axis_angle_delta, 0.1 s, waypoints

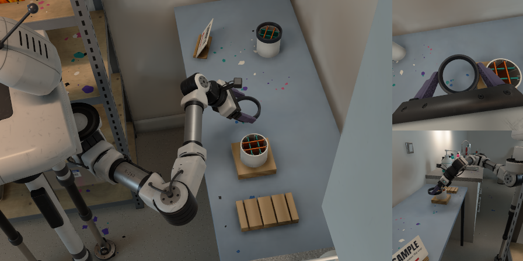R 738 16 958, 69 -2 -72, -3 -100 0, 90. Base. Camera 335 -946 2300, 14 57 -81, 95 -32 -6

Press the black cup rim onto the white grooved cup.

position: -1.4 -9.2 -0.2; rotation: 0.00 0.00 -1.00 4.5; gripper: 8.0
base: 0.0 0.0 0.0
